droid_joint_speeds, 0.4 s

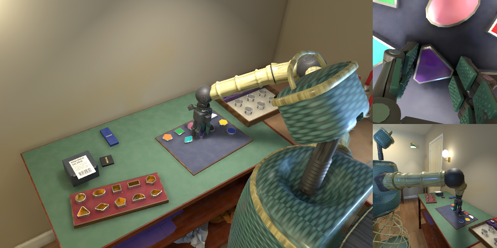R joints 105 52 51 97 97 62 42, 754 -370 27, -1 1 -100, -4 -100 -1, 55. Torso joints 643. Camera -117 576 1156, 55 -53 -65, -67 -75 4

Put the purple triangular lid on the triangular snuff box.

[0.00, 0.00, 0.00, 0.00, 0.00, 0.00, 0.00, 0.64, 0.000]
